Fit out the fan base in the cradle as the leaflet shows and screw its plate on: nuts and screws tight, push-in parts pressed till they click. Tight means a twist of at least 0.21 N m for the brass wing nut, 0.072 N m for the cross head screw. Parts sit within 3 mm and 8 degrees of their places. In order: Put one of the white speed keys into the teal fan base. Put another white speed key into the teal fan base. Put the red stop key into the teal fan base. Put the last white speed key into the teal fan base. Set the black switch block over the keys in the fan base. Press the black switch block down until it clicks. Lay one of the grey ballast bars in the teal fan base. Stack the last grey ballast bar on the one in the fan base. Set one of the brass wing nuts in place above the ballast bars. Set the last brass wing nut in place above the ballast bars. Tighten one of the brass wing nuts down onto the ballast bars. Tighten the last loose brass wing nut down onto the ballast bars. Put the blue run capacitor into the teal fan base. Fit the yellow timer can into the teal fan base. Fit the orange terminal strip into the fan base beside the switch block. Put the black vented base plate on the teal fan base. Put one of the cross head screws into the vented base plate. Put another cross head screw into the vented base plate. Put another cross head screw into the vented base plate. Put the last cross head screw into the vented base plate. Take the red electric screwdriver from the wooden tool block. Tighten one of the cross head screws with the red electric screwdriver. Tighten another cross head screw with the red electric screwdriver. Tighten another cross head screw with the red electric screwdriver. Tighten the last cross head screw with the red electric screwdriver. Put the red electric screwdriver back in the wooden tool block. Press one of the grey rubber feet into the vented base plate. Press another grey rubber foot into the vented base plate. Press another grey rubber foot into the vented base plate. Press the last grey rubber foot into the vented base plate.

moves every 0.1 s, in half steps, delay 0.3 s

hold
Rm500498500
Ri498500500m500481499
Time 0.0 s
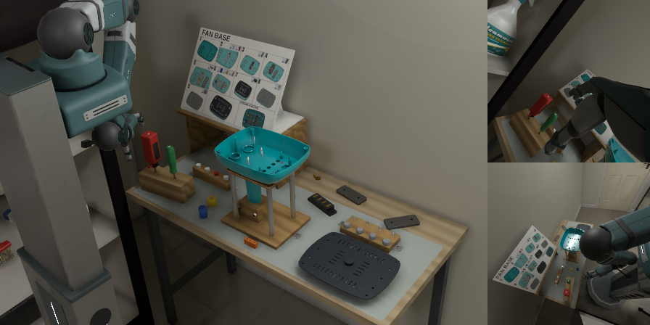C533 R402717628504588547517453587096t515488623i521606624m504606625e408621640

Ri496500500m500456485
Ri495500500m501444462
Rm502458456
Ri498500500m502481468
hold
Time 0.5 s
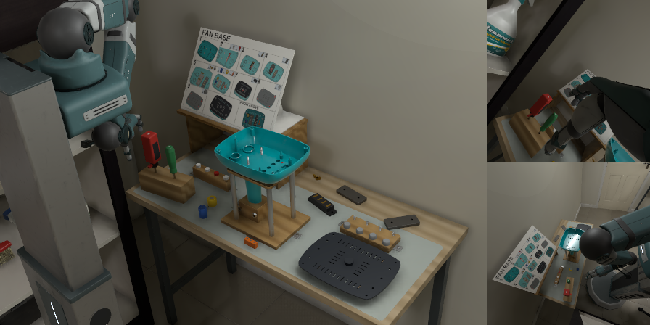C533 R402717628504588547517453587087t515488623i518605624m504574618e408621640

Rm501498493
Rm500500495
R500502500
R500508500e500510500
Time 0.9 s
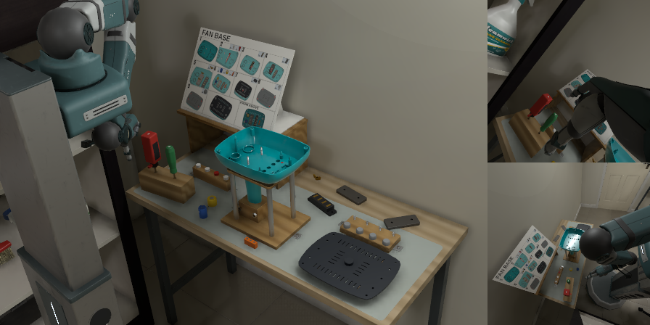C533 R402717628504588547517453587072t515488623i516605624m506544579e408621640

R500518500
R500528500e500528500
R500536500e500536500
R500544500e500544500
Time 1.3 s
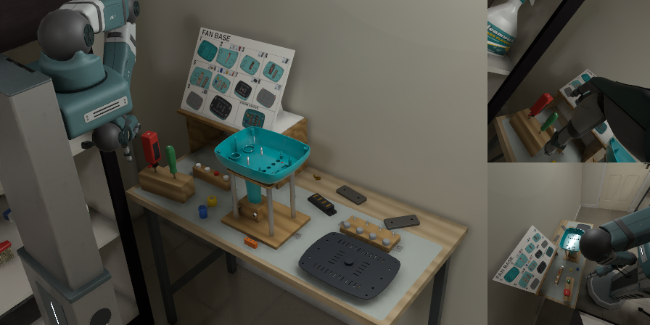C533 R402719628504588547517453587072t515488623i516605624m506544574e408622640

R500548500e499548498
R500550500e499548498
R500540500e500540500
R500540500e500540500
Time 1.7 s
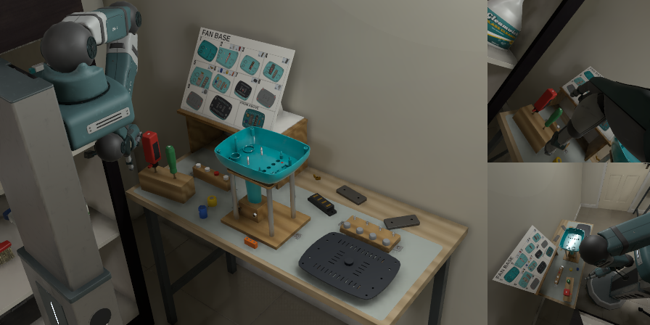C533 R402727628504588547517453587072t515488623i516605624m506544574e408630640

R500538500e500540500
R500540500e500540500
R502538499e500540500
R500540500e500542500
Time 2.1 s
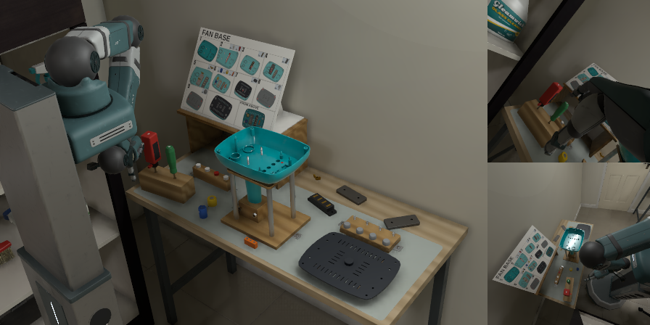C533 R402737628504588547517453587072t515488623i516605624m506544574e408639640

R500544500e500544500
R500546500e500546500
R500546500e500546500
R500546500e500546500
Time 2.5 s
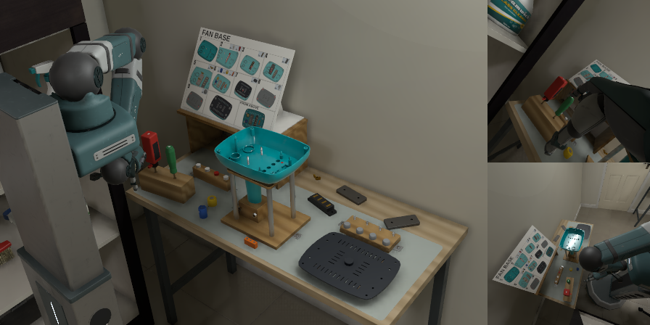C533 R402746628504588547517453587072t515488623i516605624m506544574e408648640

R500544500e500546500
R500544500e500544500
R500540500e500542500
R500544500e500544500
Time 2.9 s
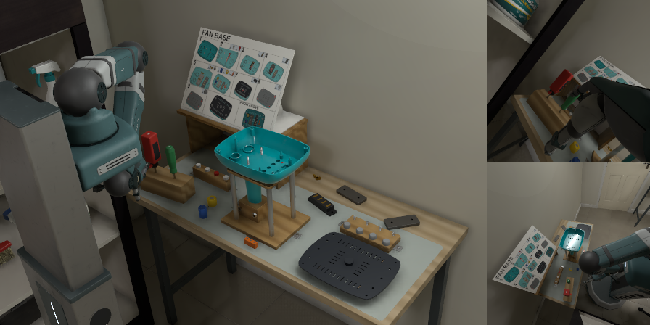C533 R402756628504588547517453587072t515488623i516605624m506544574e408658640

R500544500e500544500
R500544500e500544500
R500544500e500544500
R500544500e500546500
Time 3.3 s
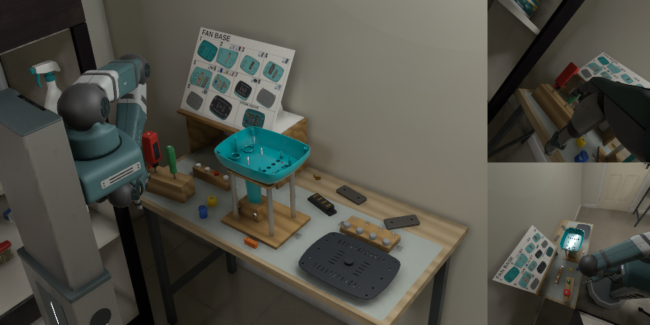C533 R402765628504588547517453587072t515488623i516605624m506544574e408667640

R500544500e500546500
R502544499e500546500
R502540499e500542500
R500532500e501534502
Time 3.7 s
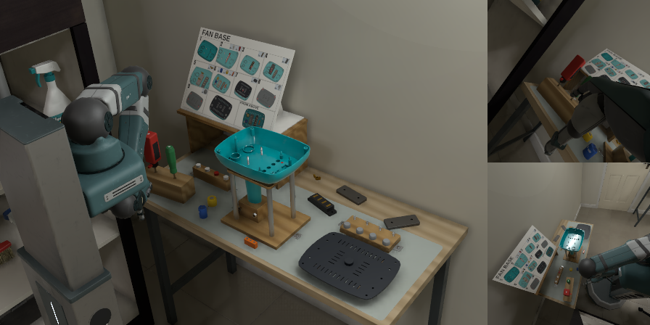C533 R402774628504588547517453587072t515488623i516605624m506544574e408677640

R500524500e498524501
R499514498e500516500
hold
hold
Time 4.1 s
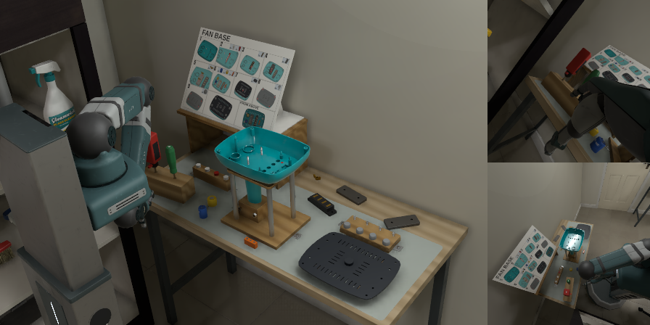C533 R402782628504588547517453587072t515488623i516605624m506544574e408686640

hold
hold
R518486512498506501500t500502501i499498501
R535468525494512502500t500512501i499489501
R553462537492516501500i500488501
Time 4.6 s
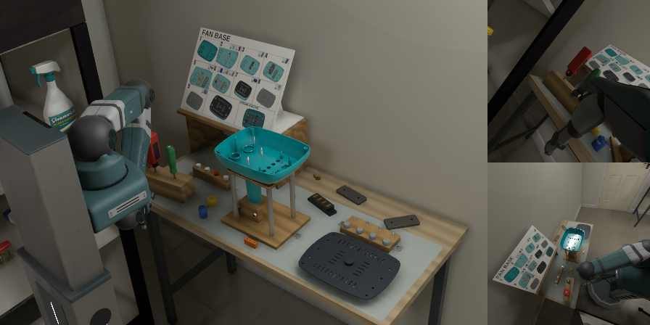C533 R402783628504588547517453587072t515488623i516605624m506544574e408687640

R565468545490518502500t500512501i500487501
R572478553488518503500t500508500i500488500
R573484555486518503500t500506499i500488500
R575488554484516504500t500508499i500490499
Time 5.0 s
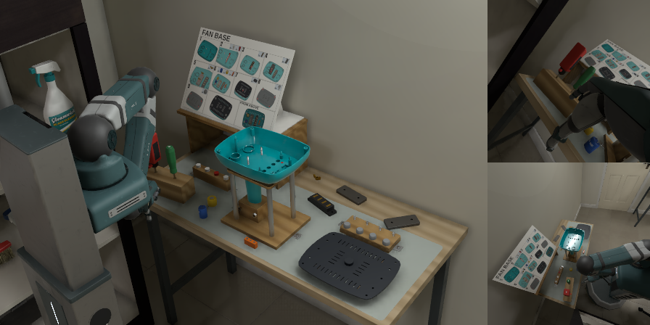C533 R409778633507590543524457587059t515496625i515595625m506544574e415676640

R575490554484514504500t500509500i500496500
R576492556484512504500t500510500i500495500
R576492556484510504500t499500500i500497500
R575494554484510504500t500504499i500491499m500500498
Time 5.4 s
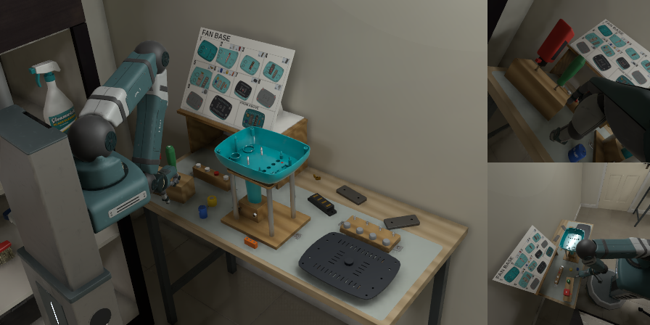C533 R424775644510594533536466587041t515506625i515581625m506544574e425655635

R577494554485510506500t500502500i500499500m500499500
R577496554485510506500t500504500
R577500554485508506500t500502500i500500501m500500501
R577504554485508506500t501507499i501493499m500500498
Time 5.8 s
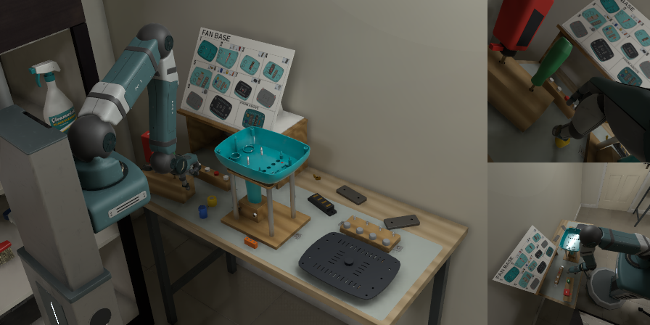C533 R439774656509597521544477587033t515512625i515576625m506544574e430642628

R574510551487506505500t500502500i500501500m500501500
R561520541489506504500i500503500
R547526531493504503500m500500501
R527518515
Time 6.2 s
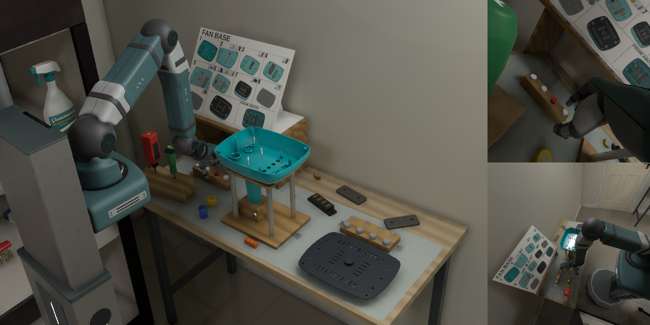C533 R455774667505599510551488585027t515517624i515574625m506543574e434638624

R510506505
R502500499
hold
hold
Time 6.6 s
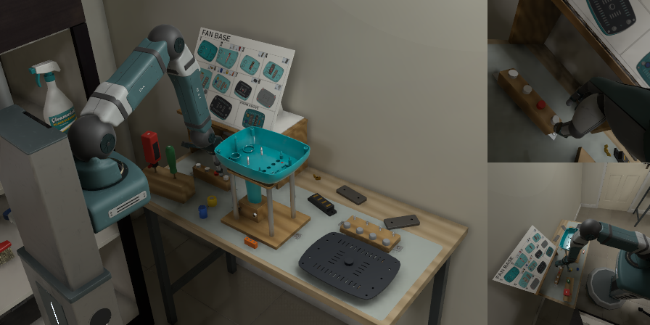C533 R465778674503600504553495584027t515518625i515576625m506543574e438643624

hold
hold
R496512495t500506500i500495500
R493524492501500502500
R491528495t500506500i500495500
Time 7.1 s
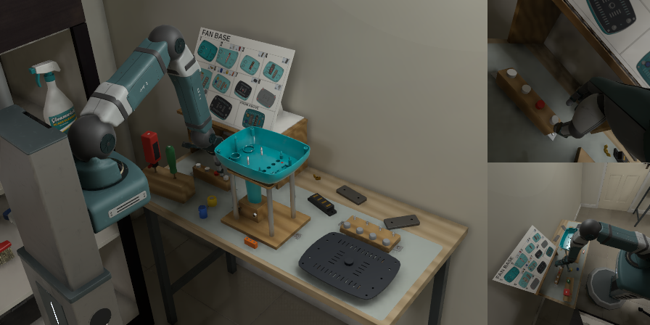C533 R465778674503600505553494584027t515518625i515576625m506543574e438643624

R494524496t500505500i500495500
R499518496500500500500t500504500i500495500
R499510498t500504500i500495500
R500504500t500505500i500495500
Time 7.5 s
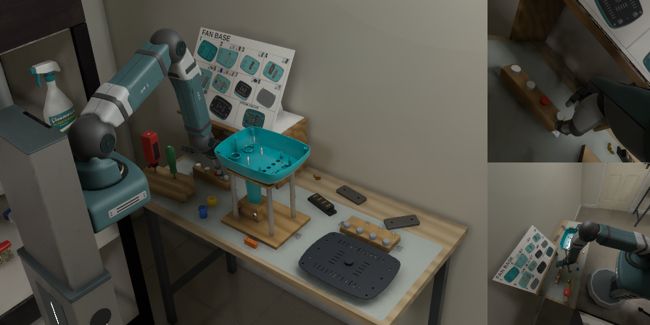C533 R464782673503600505554495584020t515523625i515572625m506543574e439646625

Rt500505500i500495500
Rt500505500i500495500
Rt500505500i500495500
Rt500505500i500495500
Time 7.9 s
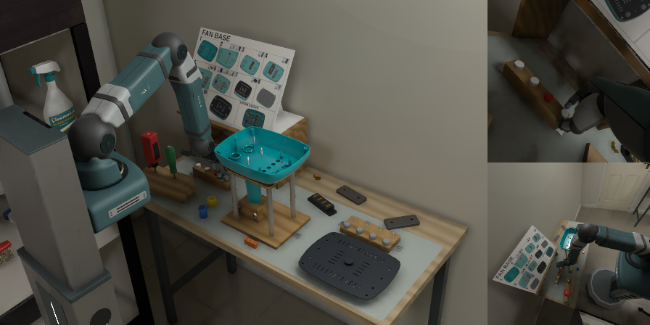C533 R464785672503600505554495584012t515528625i516566626m506543574e439648626

Rt500501499i500498499
Rt500507498i501493498m500500499
Rt501513496i502488496m500500497
Rt501517495i502485495
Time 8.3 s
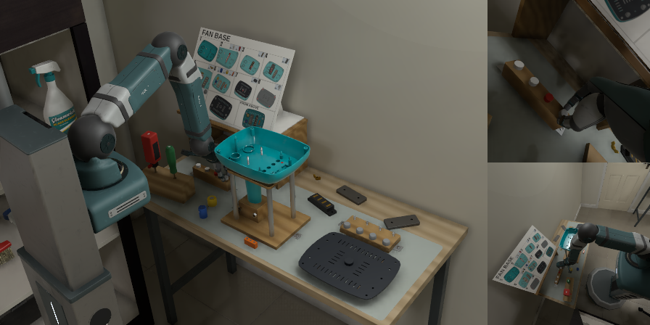C533 R464785672503600505554495584006t515532625i516562626m506543574e439648626

Rt501517494m500500497
Rt501518494i502485495m500500497
Rm500500497
Rt501517494m500500497
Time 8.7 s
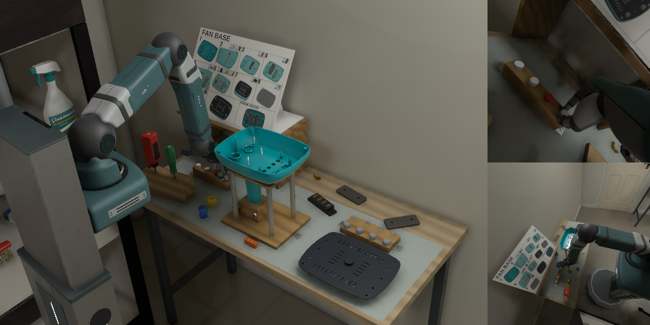C533 R464785672503600505554495584005t516532625i516560625m506543572e439648626

hold
R500498500m500500497
R500488500
R500474500
R498466501m500500497
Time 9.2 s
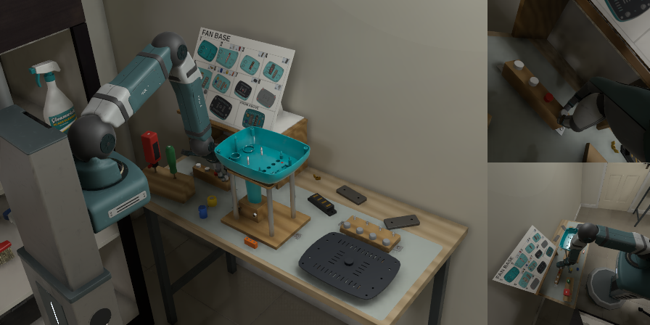C533 R464785672502600505554495584005t516532625i516560625m506544568e439648626

R498464501
R500468500
R499472498m500501499
R500478500
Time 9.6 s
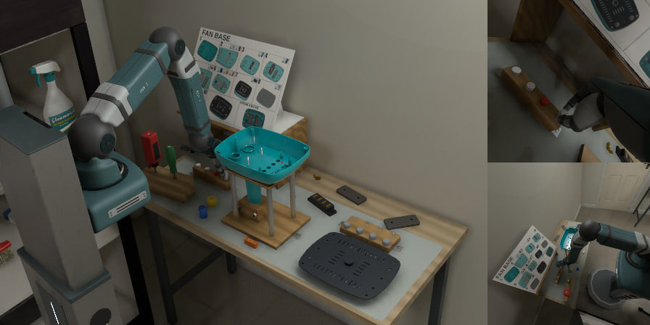C533 R464779673503600505554494584004t515533624i516560625m507544564e438644625

R499482498
R497470493
R494452485
R492426475
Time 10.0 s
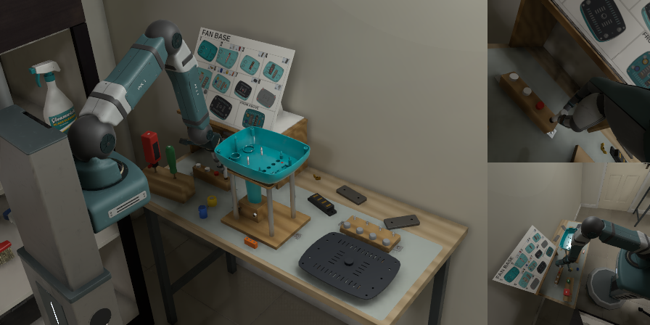C533 R464774672503600505554495584004t515533624i516560625m507545563e437639623

R489408468498502501500
R491398465
R493394466498502501500
R498392468500504500500
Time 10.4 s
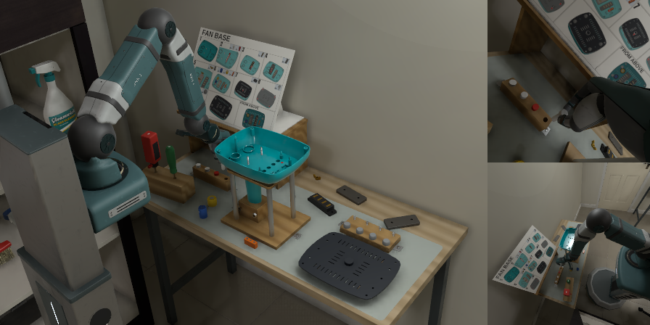C533 R463761669503600505554494584004t515533624i516560625m507545563e435629618

R503392469500504500500
R508394467498506501500
R517396466498508501500
R531400460498512501500
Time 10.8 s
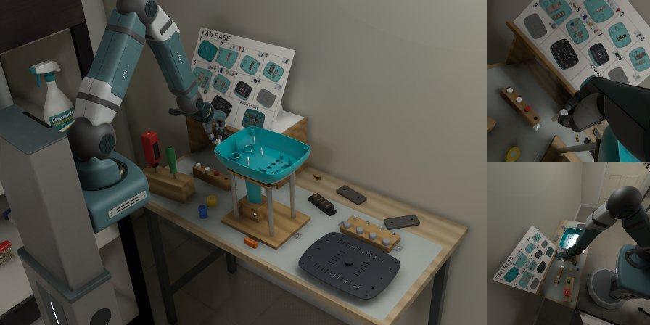C533 R461736661503600505556494583004t515533624i516560625m507545563e425606600

R544408453498516501500
R558422445498518501500
R569436441500522500500
R580454434500524500500
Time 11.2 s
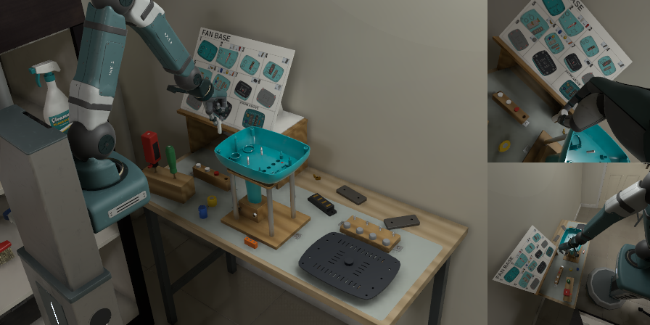C533 R466717654503600504561495579004t515533624i516560625m507545563e418597587

R586468428500526500500
R588486423499526498500
R589500420499526498500
R590518422498526501500
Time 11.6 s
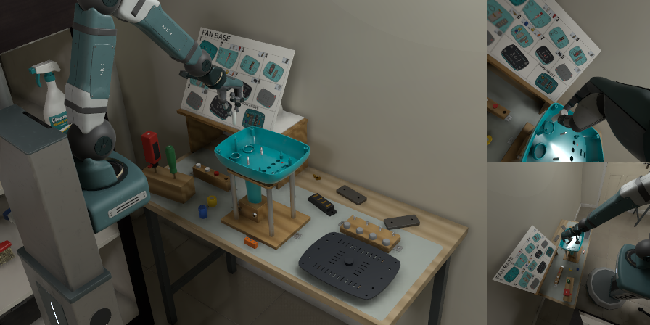C533 R482704639503600504575495566004t515533624i516560625m507545563e414592573

R585534426498524501500
R567560441499518498500
R545580461499512498500
R524582478
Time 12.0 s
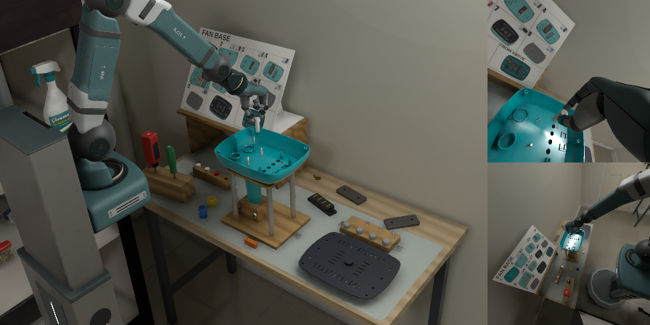C533 R497706626503600503585496553004t515534624i516560625m507545563e418593572

R511568489
R502540495
hold
hold
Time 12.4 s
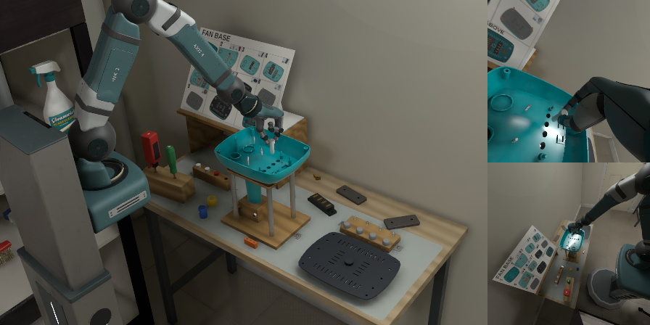C533 R505721620504600502588496547004t515534624i515560626m507545563e431599576

hold
hold
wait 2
R498508501499494496500
R498516501495490493500
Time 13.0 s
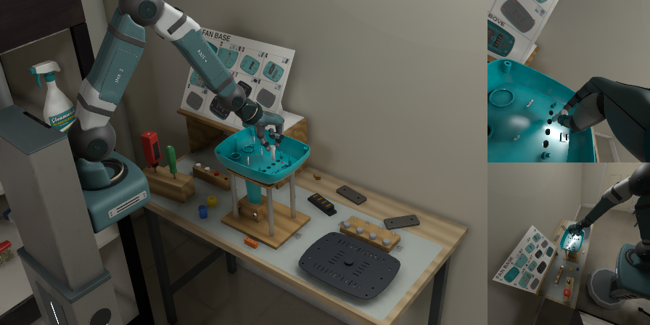C533 R505725619504600502588495547004t515534624i515560626m507545563e435601578

R498518501
R500514500499498498500
R500512500
R500510500
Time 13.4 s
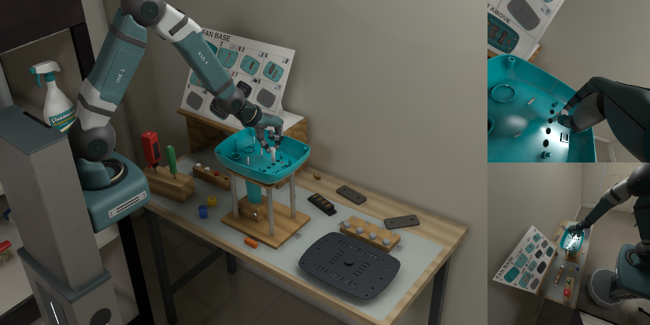C533 R505727619507600500586494551004t515534624i515560626m507545563e436602578

R500510500
R500508500
hold
hold
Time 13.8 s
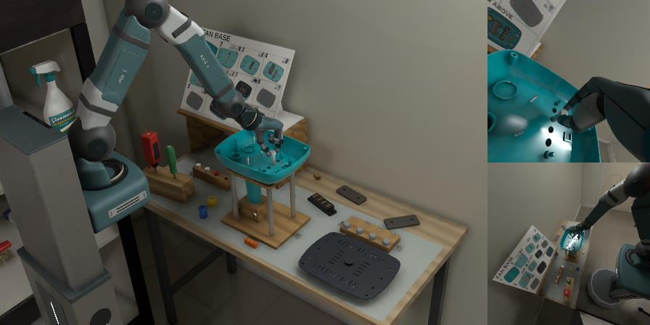C533 R505729619508600500586493551004t515534624i515560626m507545563e438603579

hold
R500518500
R500536500
R500538500
R500526500
